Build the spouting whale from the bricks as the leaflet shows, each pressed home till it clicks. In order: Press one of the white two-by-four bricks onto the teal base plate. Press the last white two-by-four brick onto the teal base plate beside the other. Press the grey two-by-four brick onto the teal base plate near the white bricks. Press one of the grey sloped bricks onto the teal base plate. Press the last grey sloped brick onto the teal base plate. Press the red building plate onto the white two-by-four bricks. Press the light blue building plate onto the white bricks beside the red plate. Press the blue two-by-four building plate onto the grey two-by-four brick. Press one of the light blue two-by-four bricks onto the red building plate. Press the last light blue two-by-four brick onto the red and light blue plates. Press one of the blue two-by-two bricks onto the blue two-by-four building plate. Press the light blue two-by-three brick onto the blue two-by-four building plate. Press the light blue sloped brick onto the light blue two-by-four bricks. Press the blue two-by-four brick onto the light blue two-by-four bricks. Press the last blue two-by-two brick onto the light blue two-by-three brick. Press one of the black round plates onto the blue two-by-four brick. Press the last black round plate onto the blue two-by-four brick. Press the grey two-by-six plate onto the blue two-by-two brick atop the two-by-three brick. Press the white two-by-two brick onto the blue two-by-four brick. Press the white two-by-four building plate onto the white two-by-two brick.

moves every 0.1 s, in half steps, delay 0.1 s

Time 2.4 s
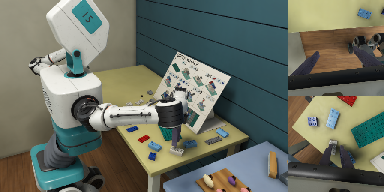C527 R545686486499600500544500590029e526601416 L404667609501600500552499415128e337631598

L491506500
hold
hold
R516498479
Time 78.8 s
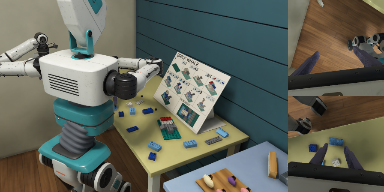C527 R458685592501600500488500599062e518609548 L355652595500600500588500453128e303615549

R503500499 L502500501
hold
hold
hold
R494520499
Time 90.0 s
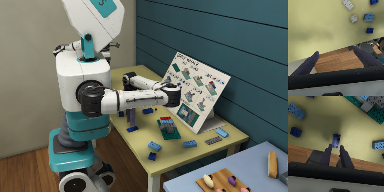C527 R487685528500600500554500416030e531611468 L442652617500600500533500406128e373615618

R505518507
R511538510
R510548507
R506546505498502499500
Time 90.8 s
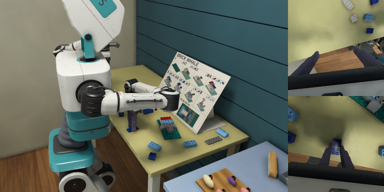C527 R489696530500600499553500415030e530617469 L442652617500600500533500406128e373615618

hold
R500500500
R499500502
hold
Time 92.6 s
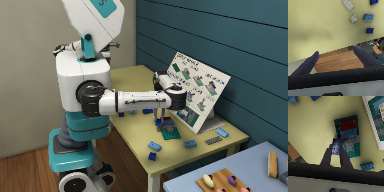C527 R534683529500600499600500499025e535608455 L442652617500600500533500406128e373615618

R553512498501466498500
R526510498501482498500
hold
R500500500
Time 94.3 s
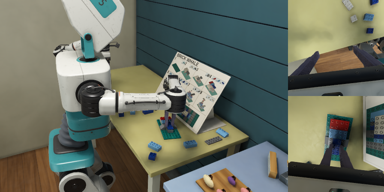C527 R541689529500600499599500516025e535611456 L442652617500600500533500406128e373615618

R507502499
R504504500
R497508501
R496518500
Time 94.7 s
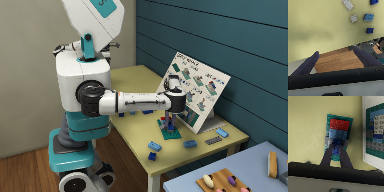C527 R542689529500600499599500516025e535611456 L442652617500600500533500406128e373615618

R496528500
R496534498
R496536498
R496538498
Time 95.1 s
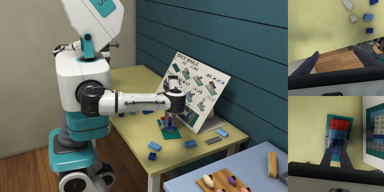C527 R541689529500600499599500516025e535611456 L441652617500600500533500406128e373615618

hold
hold
R496520498
R496504498502498501510
R496500498502498501506
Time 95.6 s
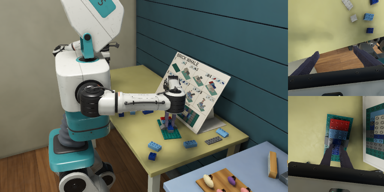C527 R541689529500600500599500516025e535611455 L441653617500600500533500406128e373615618

hold
hold
R500496500
R505478496
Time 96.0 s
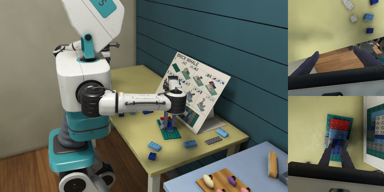C527 R541689529500600500599500517031e535611455 L442652617500600500533500406128e373615618

R513460484500498500500
R533462454500494500500
R554472427500492500531
R565486410499490502500
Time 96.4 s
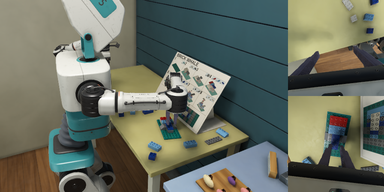C527 R546682522500600500598500520031e536607445 L442652617500600500533500406128e373615618

R567498407499490502500e499492429
R566506408500492500500e496494435
R561512414498492499500
R549520433498492499500
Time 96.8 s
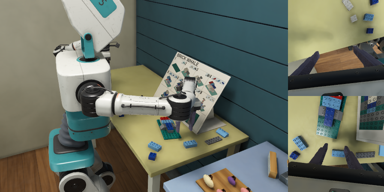C527 R561682502500600500596500526062e535606430 L442652617500600500533500406128e373615618

R532522456
R516514479500498500500
hold
R500500500
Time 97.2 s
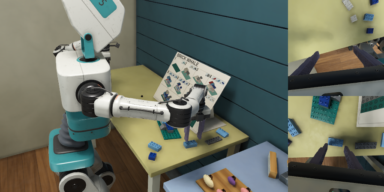C527 R567685494499600500595500530062e534608427 L442652617500600500533500406128e373615618

hold
R499502502
R495514506
R492526511
R492532511
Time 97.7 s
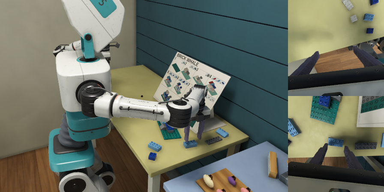C527 R566687495500600500595500530062e535609428 L442652617500600500533500406128e373615618

R495532506499500497500
R497522501
R499508502
hold
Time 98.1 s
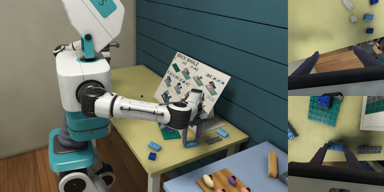C527 R565693496501600500595500530062e535611429 L442652617500600500533500406128e373615618

R500500500500500500460
R500502500500500500460
R500502500500500500460
hold
R502502501500500500460
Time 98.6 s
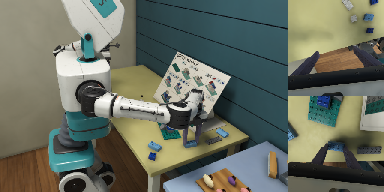C527 R565693496500600500595500530057e535611429 L442652617500600500533500406128e373615618

R502502501500500500490
R500502500500500500490
R500502500501500498490
hold
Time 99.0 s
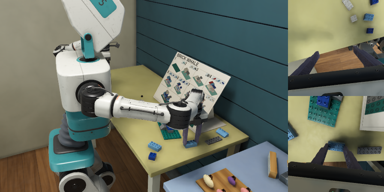C527 R565693496500600500595500530057e535611429 L442652617500600500533500406128e373615618

R500502500500500500500
hold
hold
hold
R499482502500490500500
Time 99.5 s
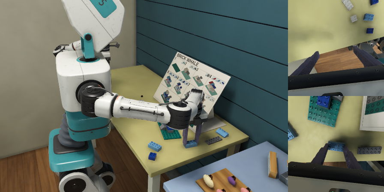C527 R565693496500600500595500530057e535611429 L442652617500600500533500406128e373615618

R495462509500478500500
R488448532500460500500
R477446553500446500500
R469456572500438500500
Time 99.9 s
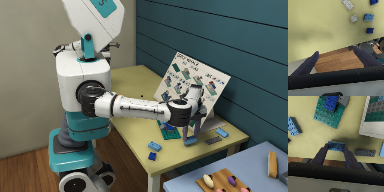C527 R563684501501600500586500551057e535607433 L442652617500600500533500406128e373615618

R463472582500436500500
R462484586500434500500
R462490589500434500500
R462496589500436500500
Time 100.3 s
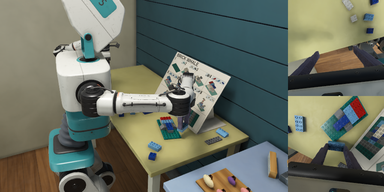C527 R555678519500600500551500586057e536605449 L442652617500600500533500406128e373615618

R461500588501436498500
R462506586503436499500
R464510581502440501500
R474514563500452500500
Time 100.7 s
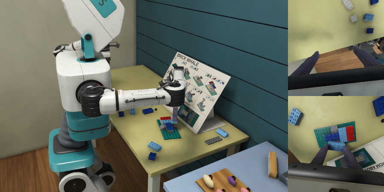C527 R546679538500600500505500600057e532607466 L442652617500600500533500406128e373615618

R482516543501466498500
R492510520501482498500
hold
R500500500502500501500
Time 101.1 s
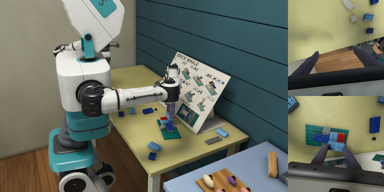C527 R543681546501600500483500599057e530608472 L442652617500600500533500406128e373615618

hold
R500502500
R500506500
R500512500
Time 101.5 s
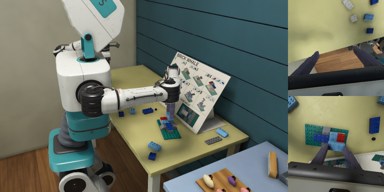C527 R543682546500600501483499599057e530608471 L442652617500600500533500406128e373615618

R500514500
R500510500500498500500
R498504499500494500500
R497502496500494500500
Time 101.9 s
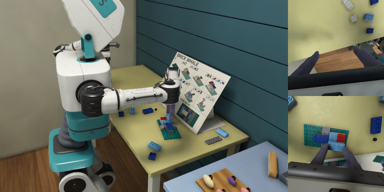C527 R543684546501600501482499598057e530609471 L442652617500600500533500406128e373615618

R502502496500504500500
R505502498500512500500
R505502503500502500500
R501502507500490500500
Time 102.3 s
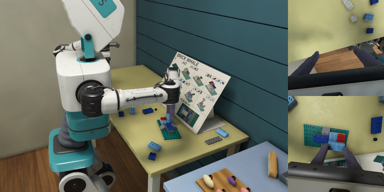C527 R543684545501600501485499599057e530609471 L442652617500600500533500406128e373615618

R495502504500498500500
R493502501500512500500
R496504498500508500500
R502508496500496500500
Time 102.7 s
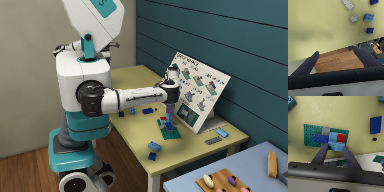C527 R542684546501600501486499599057e530609472 L442652617500600500533500406128e373615618

R504520497
R502532496
R501538498
R501544498
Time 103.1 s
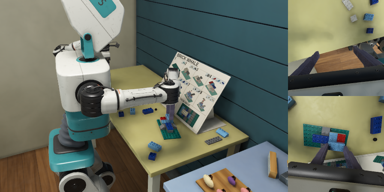C527 R543685546501600501484499599057e530610472 L441652617500600500533500406128e373615618

hold
R502544496502498501500
hold
hold
R502522496
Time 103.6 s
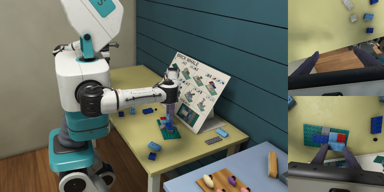C527 R543685546501600500484500599057e530610472 L441652617500600500533500406128e373615618

R501504498499498502510
R501500498499498502506
hold
hold
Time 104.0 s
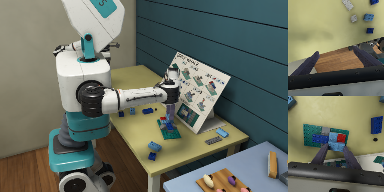C527 R543685546500600500483500599057e530610472 L442652617500600500533500406128e373615618

hold
hold
R499496497
R496480491500494500500
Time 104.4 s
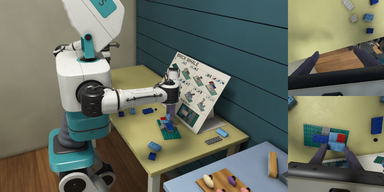C527 R543684545500600500482500598063e530610472 L442652617500600500533500406128e373615618

R492466477500488500500
R479468446500476500500
R465480416500466500500
R458494399499460502500
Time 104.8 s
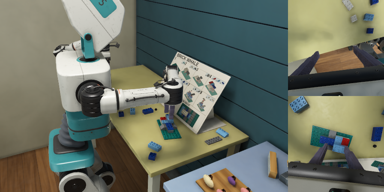C527 R537678532501600501463500593063e534606459 L442652617500600500533500406128e373615618

R455504393499460502500e513494394
R455512393499460502500e505494396
R455516393499458502500
R456520395497458501500
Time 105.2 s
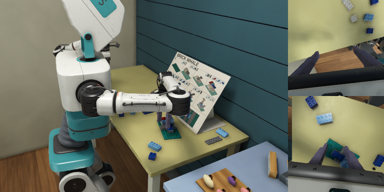C527 R529680511500600501439499579063e536605436 L442652617500600500533500406128e373615618

R459522402497462501500
R468524424499470502500
R478526448499478502500
R489516474497488501500
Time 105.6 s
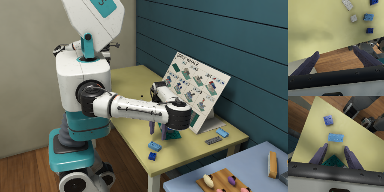C527 R522685494500600501422500563063e533607420 L442652617500600500533500406128e373615618

hold
hold
hold
R495514493
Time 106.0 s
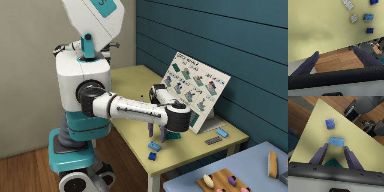C527 R522685493500600500421500561063e533607419 L442652617500600500533500406128e373615618

R490528485499500502500
R489534487
R494532495
R497520496
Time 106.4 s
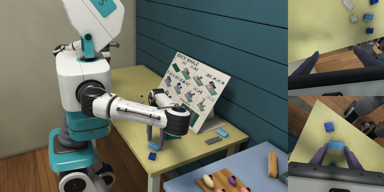C527 R520692491499600500421500561063e532611418 L442652617500600500533500406128e373615618

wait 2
R500500500500500500460
R500502500500500500460
R500502500500500500460
hold
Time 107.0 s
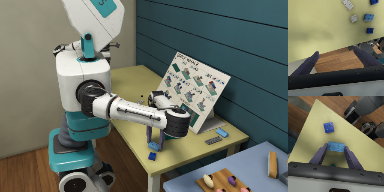C527 R520693490499600500421500561056e532611418 L442652617500600500533500406128e373615618

R501502503500500500490
R499502502500500500490
R500502500500500500490
hold
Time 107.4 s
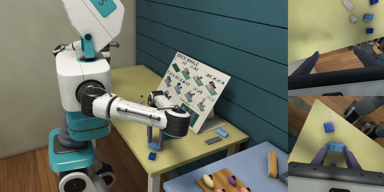C527 R520693491500600500421500561057e532611418 L442652617500600500533500406128e373615618

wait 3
R503482508500506500500
R507462522500514500500
R515452553500526500500
R524454583500536500500
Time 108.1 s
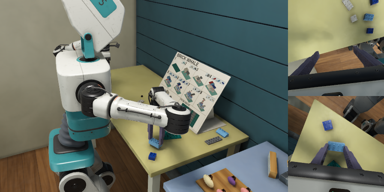C527 R521686496500600500428500570057e534608423 L442652617500600500533500406128e373615618

R529460599500540500500e520478594
R530468606500540500500
R531474609502540501500
R531480609503542499500
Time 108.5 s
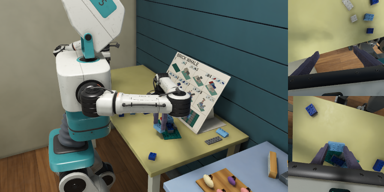C527 R528678522498600499457500590057e536605445 L442652617500600500533500406128e373615618

R532484607501540498500
R530488602501538498500
R524498583504532497500
R518508557504522497500
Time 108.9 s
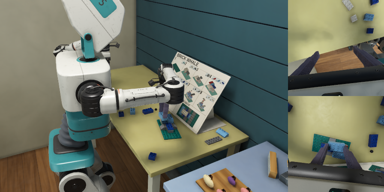C527 R533676541498600499480500598057e532605466 L442652617500600500533500406128e373615618

R512508529501510498500
hold
hold
hold
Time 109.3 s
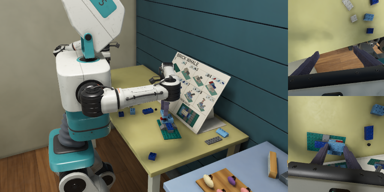C527 R534677545499600500484500599057e531605470 L442652617500600500533500406128e373615618

hold
R501506498
R500512496
R499522497
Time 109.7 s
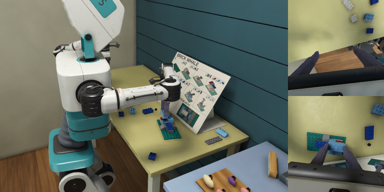C527 R534679544499600500484500599057e531606469 L442652617500600500533500406128e373615618

R500528500
R502524501
R504514500
R504510500
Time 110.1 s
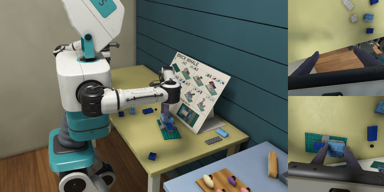C527 R535683544499600500484500599057e531608470 L442652617500600500533500406128e373615618

R502508501
R499504502
R498504504500500500500
R498504499
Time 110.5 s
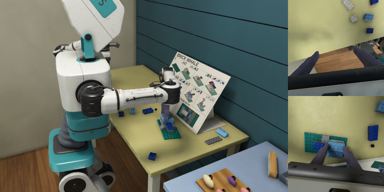C527 R535684545499600500484500599057e531609470 L442652617500600500533500406128e373615618

R501504494
R500506496
R500510500
R499522502
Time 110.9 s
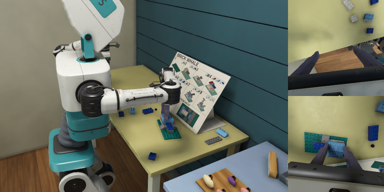C527 R535684544499600500484500599057e531609470 L442652617500600500533500406128e373615618

R500534500
R500544500
R498552499
hold
